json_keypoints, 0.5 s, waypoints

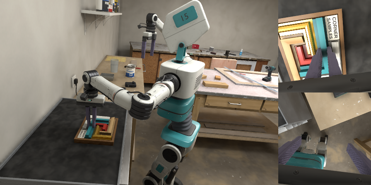R 353 -119 312, 0 0 -100, 0 -100 0, 128. L 319 504 42, 0 0 -100, 87 50 0, 14. Base. Camera -257 1118 592, 43 -82 -39, -86 -50 10
{"right": {"points": [352.9, -119.5, 431.8, 352.9, -45.4, 311.9, 352.8, -193.4, 311.8]}, "left": {"points": [319.4, 504.8, 161.9, 334.1, 512.9, 41.8, 304.5, 495.8, 41.9]}, "base": [0.0, 0.0, 0.000]}

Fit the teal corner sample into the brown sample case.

{"left": {"points": [319.3, 504.8, 155.9, 340.6, 516.7, 35.9, 298.1, 492.1, 35.9]}, "base": [-0.1, 0.0, 0.000]}
